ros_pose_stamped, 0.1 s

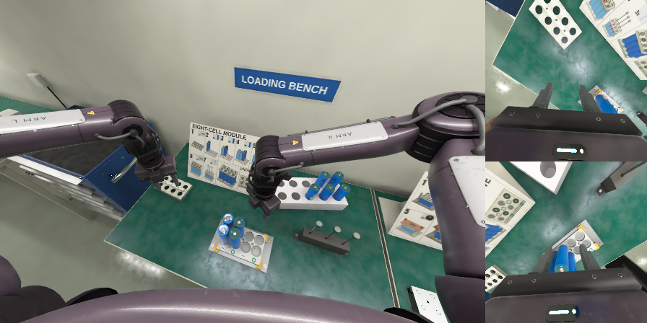R 392 -44 189, 0 0 -100, -78 -62 0, 52. L 447 297 236, 0 0 -100, 34 -94 0, 52. Base. Camera 134 6 738, 66 3 -75, 5 -100 0
right_pose: {position: {x: 0.3919, y: -0.0437, z: 0.1892}, orientation: {x: -0.900, y: 0.435, z: -0.001, w: 0.001}}
right_gripper: {position: 0.0523}
left_pose: {position: {x: 0.4467, y: 0.2966, z: 0.2364}, orientation: {x: 0.985, y: 0.173, z: -0.001, w: 0.002}}
left_gripper: {position: 0.0524}
base: {forward: 0.0000, left: 0.0000, turn_left: 0.000}

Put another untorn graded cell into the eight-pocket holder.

right_pose: {position: {x: 0.4139, y: -0.0901, z: 0.1865}, orientation: {x: -0.922, y: 0.387, z: 0.000, w: 0.001}}
left_pose: {position: {x: 0.4468, y: 0.2968, z: 0.2365}, orientation: {x: 0.985, y: 0.173, z: 0.000, w: 0.002}}
base: {forward: 0.0001, left: 0.0000, turn_left: 0.000}
